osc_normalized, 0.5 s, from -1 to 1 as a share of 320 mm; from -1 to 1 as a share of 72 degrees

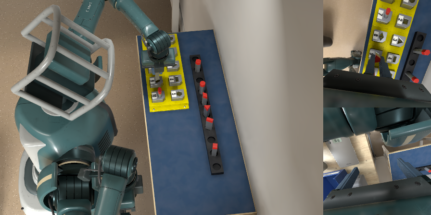R 180 -281 304, 0 0 -100, 0 100 0, 110. L 316 326 73, -1 26 -97, 100 1 -1, 14. Base. Camera 218 -812 1429, 6 58 -81, 99 -11 -1

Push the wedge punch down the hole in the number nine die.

[0.000, 0.000, 0.000, 0.000, 0.000, 0.000, -1.00, 0.004, -0.006, -0.042, 0.000, 0.000, -0.006, 0.87, 0.000, 0.000, 0.000]
